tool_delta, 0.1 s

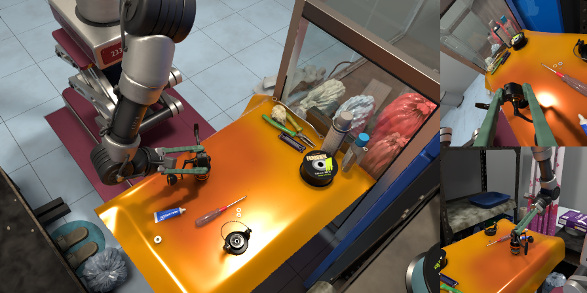R -22 797 519, 71 57 42, 16 45 -88, 41. Camera 909, 3 82 58, 100 -4 0

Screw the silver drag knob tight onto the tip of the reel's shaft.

R499500498488508510490
